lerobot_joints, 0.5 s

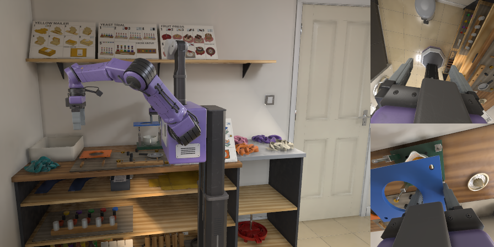R joints 154 48 -88 65 49 -82 15, 108 -800 1041, -1 1 -100, -100 0 1, 51. L joints 145 19 51 84 -5 -104 77, 499 97 1207, 0 0 -100, 0 -100 0, 94. Torso joints 779. Base. Camera 273 1319 1417, -18 -97 -17, -98 18 0
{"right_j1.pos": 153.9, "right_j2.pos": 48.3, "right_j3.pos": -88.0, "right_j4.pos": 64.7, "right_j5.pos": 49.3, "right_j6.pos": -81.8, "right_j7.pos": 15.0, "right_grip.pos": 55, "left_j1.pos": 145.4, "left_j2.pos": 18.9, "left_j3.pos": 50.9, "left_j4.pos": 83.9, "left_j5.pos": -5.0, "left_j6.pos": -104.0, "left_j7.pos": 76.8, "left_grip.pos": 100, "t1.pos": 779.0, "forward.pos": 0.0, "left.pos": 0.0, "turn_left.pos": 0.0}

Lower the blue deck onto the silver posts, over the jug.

{"right_j1.pos": 153.5, "right_j2.pos": 56.7, "right_j3.pos": -90.7, "right_j4.pos": 55.1, "right_j5.pos": 52.6, "right_j6.pos": -83.8, "right_j7.pos": 13.8, "right_grip.pos": 44, "left_j1.pos": 145.4, "left_j2.pos": 19.0, "left_j3.pos": 50.8, "left_j4.pos": 84.1, "left_j5.pos": -5.1, "left_j6.pos": -103.9, "left_j7.pos": 76.8, "left_grip.pos": 100, "t1.pos": 779.6, "forward.pos": 0.3, "left.pos": 0.0, "turn_left.pos": 0.0}
